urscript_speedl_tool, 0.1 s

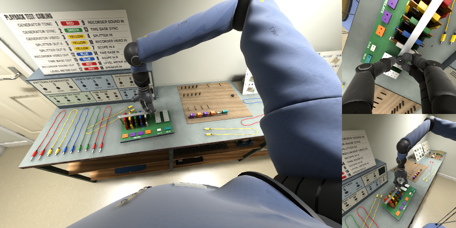R -144 573 481, 0 100 0, -62 0 78, 15, tips 0 -19 177, 15 19 178, -15 18 178. Base. Head -7 52. Camera 711, 0 79 61, 100 0 0

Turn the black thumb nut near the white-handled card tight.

speedl(in_tool([-0.005, -0.005, -0.004, -0.01, -0.01, -1.71]), a=5)
rq_move(225)
set_thumb([0.000, -0.015, 0.002])
set_index([0.000, 0.015, 0.002])
set_middle([0.000, 0.022, 0.002])
set_base([0.000, 0.000, 0.00])
set_head([0.00, 0.00])
